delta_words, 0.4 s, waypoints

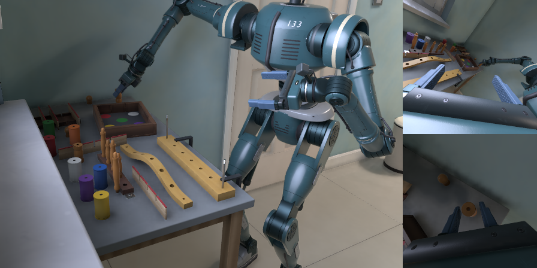R -341 541 1631, -59 79 14, 24 1 97, 42. L 177 312 1025, -87 16 46, 36 -42 83, 110. Base. Camera 586, 2 41 91, 100 -5 0

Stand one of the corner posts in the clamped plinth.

R left 7 down 10 away 2 ccw 1 L right 0
